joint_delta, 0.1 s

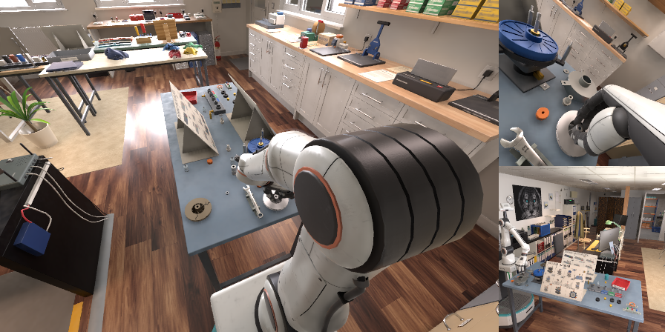R joints 6 -5 142 -69 53 100, 424 -158 31, 0 -1 -100, 19 -98 1, 11, tips 22 51 175, 33 83 177, 8 83 177, -14 58 86, -30 57 77. Torso joints 460. Base. Head -22 45. Camera 16 126 689, 66 -27 -71, -37 -93 0

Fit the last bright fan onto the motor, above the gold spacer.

R500499499501501498489t500510497i499493498m500495498r500501497l500501498 B500500500
